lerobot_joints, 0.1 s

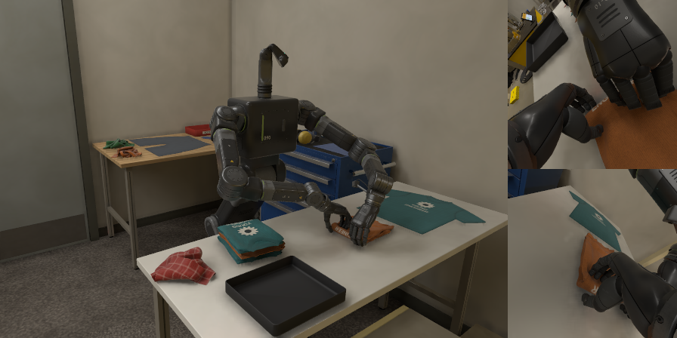R joints 56 25 -85 92 73 -34 -20, 399 71 821, 3 20 -98, 17 96 21, 40, tips 15 20 124, 21 74 126, 4 74 125, -13 74 122, -28 77 109. L joints 63 21 -75 64 85 -67 -54, 516 78 820, 0 21 -98, -1 98 21, 39, tips 15 -20 124, 21 -74 125, 4 -74 125, -13 -74 122, -28 -77 109. Torso joints 342. Base. Camera 1323 -1035 1482, -77 57 -29, 59 81 2
{"right_j1.pos": 55.6, "right_j2.pos": 24.8, "right_j3.pos": -85.2, "right_j4.pos": 92.4, "right_j5.pos": 72.9, "right_j6.pos": -34.0, "right_j7.pos": -20.2, "right_grip.pos": 41, "right_thumb_x.pos": 14.6, "right_thumb_y.pos": 19.8, "right_thumb_z.pos": 124.3, "right_index_x.pos": 20.6, "right_index_y.pos": 74.4, "right_index_z.pos": 125.5, "right_middle_x.pos": 3.8, "right_middle_y.pos": 74.3, "right_middle_z.pos": 125.1, "right_ring_x.pos": -12.8, "right_ring_y.pos": 74.4, "right_ring_z.pos": 122.0, "right_little_x.pos": -27.5, "right_little_y.pos": 76.8, "right_little_z.pos": 109.3, "left_j1.pos": 63.1, "left_j2.pos": 21.1, "left_j3.pos": -75.2, "left_j4.pos": 64.0, "left_j5.pos": 85.2, "left_j6.pos": -66.6, "left_j7.pos": -53.9, "left_grip.pos": 41, "left_thumb_x.pos": 14.9, "left_thumb_y.pos": -19.7, "left_thumb_z.pos": 124.3, "left_index_x.pos": 21.3, "left_index_y.pos": -73.7, "left_index_z.pos": 125.1, "left_middle_x.pos": 3.9, "left_middle_y.pos": -74.1, "left_middle_z.pos": 125.1, "left_ring_x.pos": -12.8, "left_ring_y.pos": -74.4, "left_ring_z.pos": 121.9, "left_little_x.pos": -28.0, "left_little_y.pos": -76.8, "left_little_z.pos": 109.2, "t1.pos": 341.5, "forward.pos": 0.0, "left.pos": 0.0, "turn_left.pos": 0.0}

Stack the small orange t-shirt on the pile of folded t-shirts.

{"right_j1.pos": 55.6, "right_j2.pos": 24.8, "right_j3.pos": -85.3, "right_j4.pos": 92.3, "right_j5.pos": 72.9, "right_j6.pos": -34.0, "right_j7.pos": -20.2, "right_grip.pos": 39, "right_thumb_x.pos": 14.6, "right_thumb_y.pos": 21.8, "right_thumb_z.pos": 124.3, "right_index_x.pos": 21.3, "right_index_y.pos": 72.2, "right_index_z.pos": 124.7, "right_middle_x.pos": 4.5, "right_middle_y.pos": 72.7, "right_middle_z.pos": 125.0, "right_ring_x.pos": -12.8, "right_ring_y.pos": 72.4, "right_ring_z.pos": 122.0, "right_little_x.pos": -27.5, "right_little_y.pos": 74.8, "right_little_z.pos": 109.3, "left_j1.pos": 63.0, "left_j2.pos": 21.0, "left_j3.pos": -75.2, "left_j4.pos": 64.0, "left_j5.pos": 85.2, "left_j6.pos": -66.6, "left_j7.pos": -54.0, "left_grip.pos": 38, "left_thumb_x.pos": 14.9, "left_thumb_y.pos": -21.7, "left_thumb_z.pos": 124.3, "left_index_x.pos": 21.3, "left_index_y.pos": -71.7, "left_index_z.pos": 125.1, "left_middle_x.pos": 3.9, "left_middle_y.pos": -72.1, "left_middle_z.pos": 125.1, "left_ring_x.pos": -12.8, "left_ring_y.pos": -72.4, "left_ring_z.pos": 121.9, "left_little_x.pos": -28.0, "left_little_y.pos": -74.8, "left_little_z.pos": 109.2, "t1.pos": 341.5, "forward.pos": 0.1, "left.pos": 0.0, "turn_left.pos": 0.0}
